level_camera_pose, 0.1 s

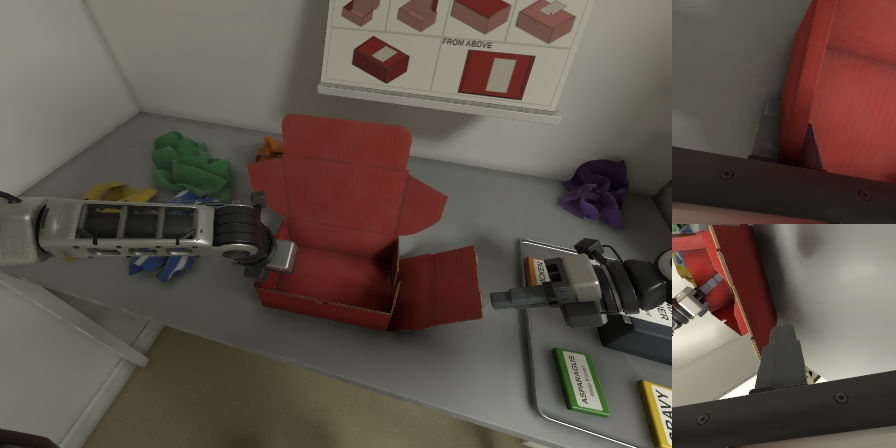R 258 431 218, -79 59 16, 58 81 -12, 0. L -117 499 329, 8 93 35, 98 0 -21, 9. Base. Head 9 49. Camera 1359, 0 75 66, 100 0 0
R565608305421559516558581488000 L471625332508593535598500479009 B500500500 E500500

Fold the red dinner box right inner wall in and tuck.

R558616305421559516558581488000 L470628332508593537598500479005
